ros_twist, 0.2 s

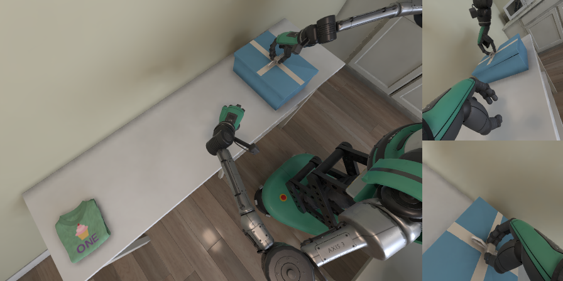R 609 -38 131, 1 0 -100, 100 1 1, 19, tips 15 30 124, 23 64 125, 6 64 125, -10 43 56, -22 41 51. L 515 271 93, 15 -28 -95, -46 83 -32, 30, tips 15 -24 124, 24 -69 126, 6 -69 125, -10 -40 66, -21 -39 60. Base. Camera 331 553 759, 26 -22 -94, -64 -77 1

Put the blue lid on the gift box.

right_twist: {linear: {x: 0.003, y: 0.003, z: -0.011}, angular: {x: 0.00, y: 0.00, z: 0.00}}
right_gripper: {position: 0.003}
right_thumb: {thumb_x: 0.000, thumb_y: 0.000, thumb_z: 0.000}
right_index: {index_x: 0.000, index_y: 0.000, index_z: 0.000}
right_middle: {middle_x: 0.000, middle_y: 0.000, middle_z: 0.000}
right_ring: {ring_x: 0.000, ring_y: 0.000, ring_z: 0.000}
right_little: {little_x: 0.000, little_y: 0.000, little_z: 0.000}
left_twist: {linear: {x: 0.000, y: 0.000, z: 0.000}, angular: {x: 0.00, y: 0.00, z: 0.00}}
left_gripper: {position: 0.030}
left_thumb: {thumb_x: 0.000, thumb_y: 0.000, thumb_z: 0.000}
left_index: {index_x: 0.000, index_y: 0.000, index_z: 0.000}
left_middle: {middle_x: 0.000, middle_y: 0.000, middle_z: 0.000}
left_ring: {ring_x: 0.000, ring_y: 0.000, ring_z: 0.000}
left_little: {little_x: 0.000, little_y: 0.000, little_z: 0.000}
cmd_vel: {linear: {x: 0.000, y: 0.000}, angular: {z: 0.00}}
